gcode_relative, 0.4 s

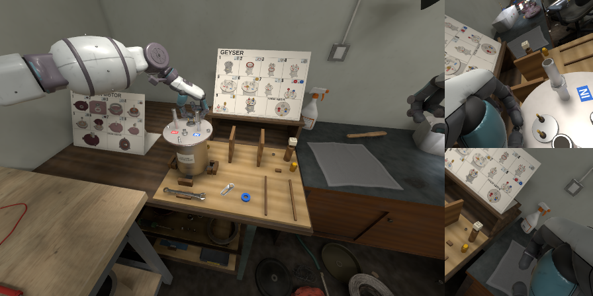R 637 -386 371, 0 1 -100, 98 19 0, 11, tips 24 36 133, 26 80 136, 9 54 93. L 818 246 227, 0 1 -100, -36 93 1, 0, tips 21 -42 134, 31 -69 136, 9 -55 87. Base. Head 11 40. Camera 226 16 581, 76 14 -64, 19 -98 0

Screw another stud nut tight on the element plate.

T1 G91 G1 X0.0 Y0.0 Z0.0 A0.0 B0.0 C0.0 S11.2
T2 M100 (thumb) -2.5 -2.0 0.0
T2 M100 (index) 1.7 1.5 0.1
